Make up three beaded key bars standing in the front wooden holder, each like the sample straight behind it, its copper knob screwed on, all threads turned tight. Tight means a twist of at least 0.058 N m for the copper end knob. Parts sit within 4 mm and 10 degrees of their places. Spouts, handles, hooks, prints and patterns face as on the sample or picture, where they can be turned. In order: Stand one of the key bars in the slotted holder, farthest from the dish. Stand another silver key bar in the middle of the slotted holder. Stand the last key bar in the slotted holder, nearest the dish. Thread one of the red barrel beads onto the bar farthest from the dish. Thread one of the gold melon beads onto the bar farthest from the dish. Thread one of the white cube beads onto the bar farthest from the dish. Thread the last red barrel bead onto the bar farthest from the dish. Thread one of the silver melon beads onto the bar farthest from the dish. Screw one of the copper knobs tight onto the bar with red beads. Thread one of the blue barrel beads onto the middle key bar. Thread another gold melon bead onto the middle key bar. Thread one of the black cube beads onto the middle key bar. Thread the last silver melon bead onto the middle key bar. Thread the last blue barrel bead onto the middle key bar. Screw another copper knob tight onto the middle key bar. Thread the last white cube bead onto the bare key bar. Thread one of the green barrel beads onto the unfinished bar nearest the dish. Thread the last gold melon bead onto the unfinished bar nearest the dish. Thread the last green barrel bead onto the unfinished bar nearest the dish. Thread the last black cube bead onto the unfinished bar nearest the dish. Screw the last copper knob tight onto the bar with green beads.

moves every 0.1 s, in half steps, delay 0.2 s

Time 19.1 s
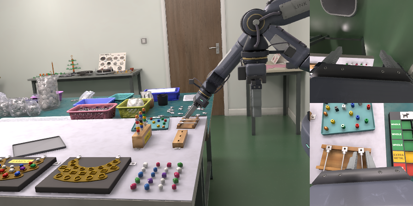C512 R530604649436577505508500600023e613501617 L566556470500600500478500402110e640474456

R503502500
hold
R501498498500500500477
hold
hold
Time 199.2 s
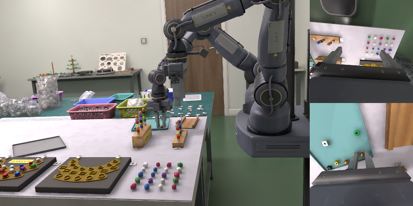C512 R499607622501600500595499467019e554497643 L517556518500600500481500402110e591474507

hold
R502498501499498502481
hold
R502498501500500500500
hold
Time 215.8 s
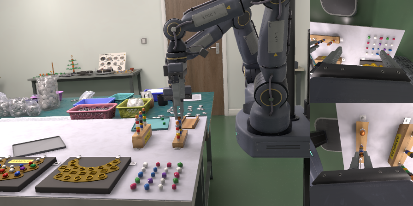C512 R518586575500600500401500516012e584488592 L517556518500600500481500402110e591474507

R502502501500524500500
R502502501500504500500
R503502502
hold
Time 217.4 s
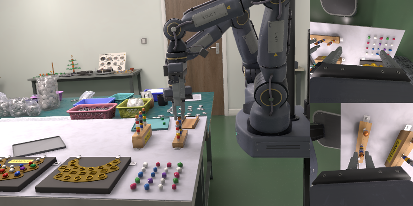C512 R518586575500600500402500482019e582487595 L517556518500600500481500402110e591474507

R502498501500388500500
R502498501498386499500
R502498501498388499500e479498532
R503498502500386500500
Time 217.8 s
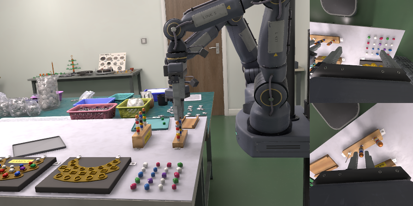C512 R518586575500600500447500415019e578485604 L517556518500600500481500402110e591474507

R503498502500390500500
R503498502500388500500
R502498501500386500500
R502498501500388500500
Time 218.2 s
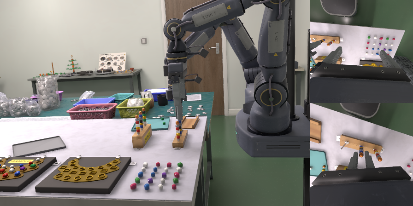C512 R518586575500600500528500404019e573485611 L517556518500600500481500402110e591474507

R502498501500390500500
R503500502500390500500
R503500502500388500500
R502498501498388499500
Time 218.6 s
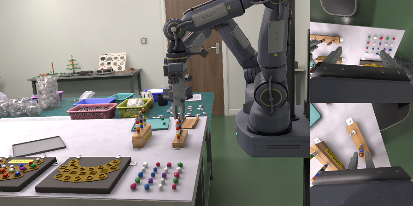C512 R518586574500600500590500456019e568486618 L517556518500600500481500402110e591474507

R502498501498390499500
R502498501499388502500
R504498501499388502500
R503498502500386500500
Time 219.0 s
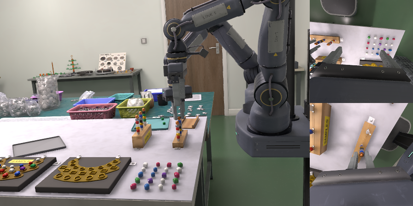C512 R518586575501600500593500536019e563489626 L517556518500600500481500402110e591474507

R502500501500388500500
R502500501500390500500
R502498501500388500500e483516520
R503498502500388500500
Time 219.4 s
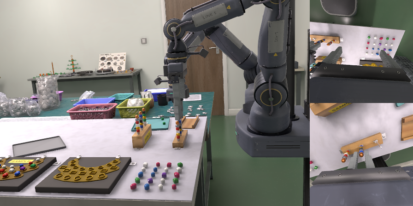C512 R518586574500600500535500594019e559492632 L517556518500600500481500402110e591474507

R503498500500386500500
R502500501500386500500
R502498501498396499500
R503498502498434499500
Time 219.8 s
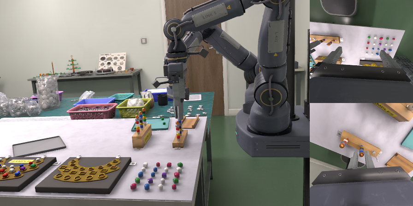C512 R518586574500600501454500589019e555496636 L517556518500600500481500402110e591474507

hold
hold
hold
hold
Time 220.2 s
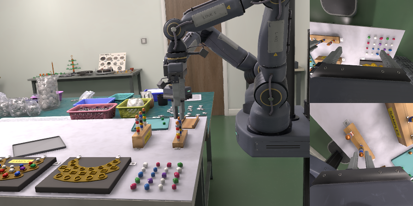C512 R518586575501600500423500564019e552499639 L517556518500600500481500402110e591474507

R502498501499500502487
hold
R503498502500500500500
hold
R502500501500508500500
R502500501500546500500
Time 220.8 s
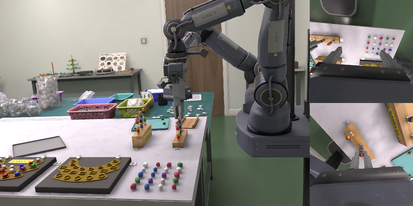C512 R518586575500600500423500564012e553499639 L517556518500600500481500402110e591474507

R502500501500588500500
R502500501500610500500
R503500500500610500500
R504500501500614500500
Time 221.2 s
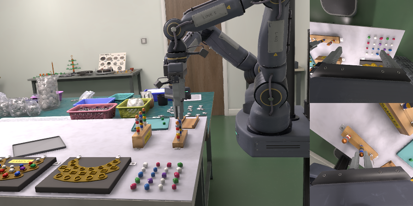C512 R518586575500600500448500586012e554497637 L517556518500600500481500402110e591474507

R503500502500614500500
R502500501500612500500
R502500501500612500500
R502500501502612501500
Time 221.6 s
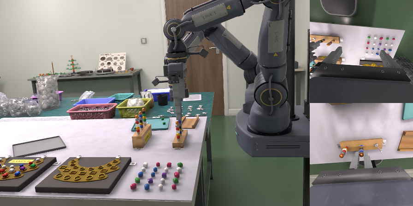C512 R518586575500600500528500596012e558493633 L517556518500600500481500402110e591474507

R503500502502612501500
R502500501500612500500
R502500501500612500500
R502502501500614500500
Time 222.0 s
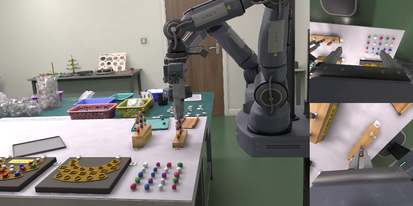C512 R518586574500600500590500543012e563489627 L517556518500600500481500402110e591474507

R503502502500612500500
R503502502500612500500e524492463
R503502502500612500500
R503502502500614500500
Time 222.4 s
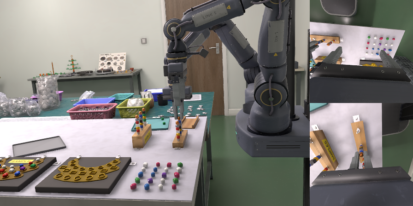C512 R518586575500600500593500462012e567487621 L517556518500600500481500402110e591474507

R503502502500610500500
R502502501500612500500
R503502500500612500500
R504502501500614500500
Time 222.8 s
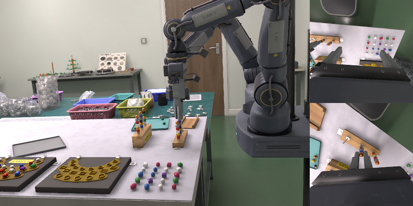C512 R518586575500600500534500406012e572485613 L517556518500600500481500402110e591474507

R503502502500612500500
R503502502500612500500
R502502501500614500500
R503502500500612500500
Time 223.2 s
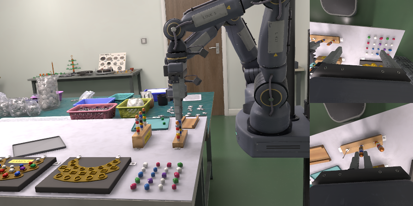C512 R518586575500600500454500411012e577485606 L517556518500600500481500402110e591474507

R503504502500612500500e521512454
R503504502500614500500
R503504502500612500500
R503504502500612500500
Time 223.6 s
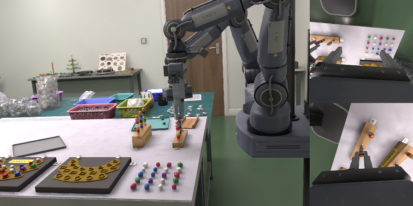C512 R518586575500600500403500475012e581487597 L517556518500600500481500402110e591474507

R503504502500604500500
R503504502500566500500
hold
R503504502500504500500
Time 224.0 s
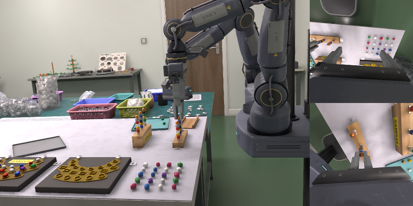C512 R518586575500600500415500553012e585490589 L517556518500600500481500402110e591474507

hold
hold
R504504501501498498510
R504504501501498498507
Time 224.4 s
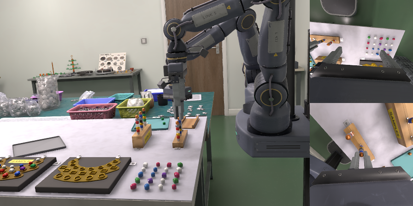C512 R518586575500600499422500563012e586490588 L517556518500600500481500402110e591474507

R503504502500498500500
hold
hold
hold
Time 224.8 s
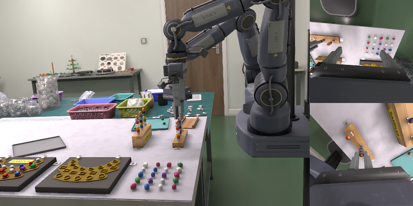C512 R518586575500600500422500562020e586491587 L517556518500600500481500402110e591474507

R503498500500492500500
R503498500500454500500
R503498502500412500500
R502498504500390500500
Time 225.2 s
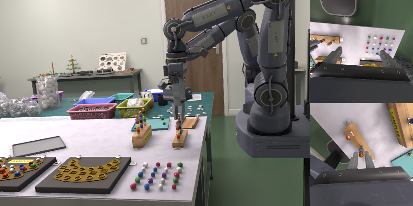C512 R518586574500600500420500560019e586490588 L517556518500600500481500402110e591474507

R502498501500388500500
R502498501500386500500
R503498502500388500500
R503498502500386500500e482492536
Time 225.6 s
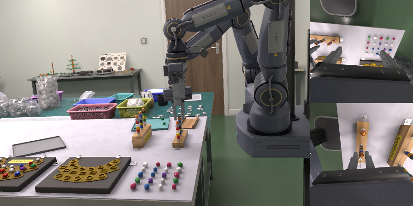C512 R518586574500600500400500492019e582487595 L517556518500600500481500402110e591474507

R502498501500386500500
R502498501498388499500
R502498501498386499500
R503498502500388500500
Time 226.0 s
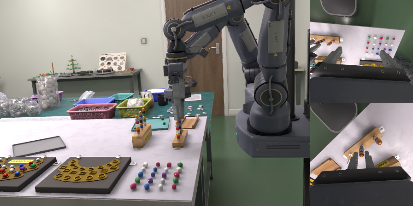C512 R518586575500600500438500421019e578486603 L517556518500600500481500402110e591474507

R503498502500386500500
R503500502500386500500
R502498501500386500500
R502498501500388500500
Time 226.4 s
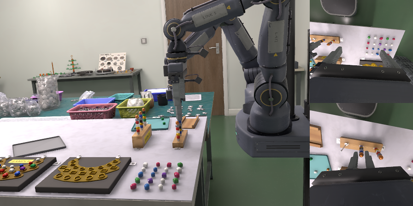C512 R518586575500600500517500401019e573485612 L517556518500600500481500402110e591474507

R502498501500388500500e482506529
R502498501500388500500
R504498501498390499500
R503500502498388499500
